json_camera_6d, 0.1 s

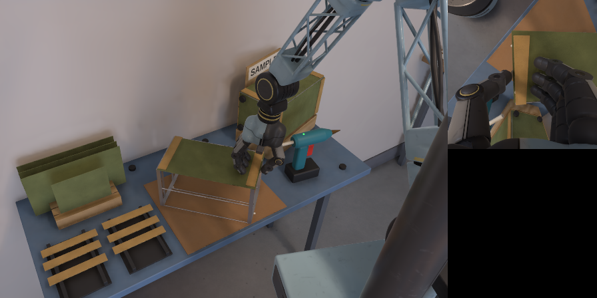R 92 44 1180, -14 73 67, -95 -29 11, 36, tips 0 -31 176, 30 28 178, 0 28 178, -30 28 178. Base. Camera 986, 3 -76 -65
{"arm": {"position": [0.092, 0.044, 1.180], "rotation": [-0.272, 0.624, -0.733, -0.952, -0.285, 0.110], "gripper": 0.036, "thumb": [0.000, -0.031, 0.176], "index": [0.030, 0.028, 0.178], "middle": [0.000, 0.028, 0.178], "ring": [-0.030, 0.028, 0.178]}, "base": [0.000, 0.000, 0.000]}

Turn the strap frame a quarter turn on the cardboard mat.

{"arm": {"position": [0.092, 0.033, 1.169], "rotation": [-0.263, 0.628, -0.732, -0.955, -0.276, 0.107], "gripper": 0.037, "thumb": [0.000, -0.031, 0.176], "index": [0.030, 0.029, 0.178], "middle": [0.000, 0.028, 0.178], "ring": [-0.030, 0.029, 0.178]}, "base": [0.000, 0.000, 0.000]}
